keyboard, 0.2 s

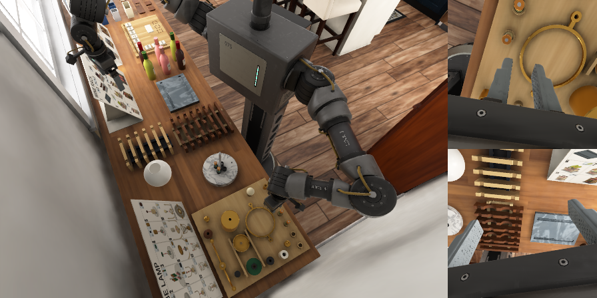R -426 660 676, 0 100 0, -72 0 69, 110. L 219 962 266, 8 99 -11, -80 0 -60, 26. Base. Camera 1079, 0 87 49, 100 0 0

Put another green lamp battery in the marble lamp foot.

L> d29 f7 s21 k2 q3 l1
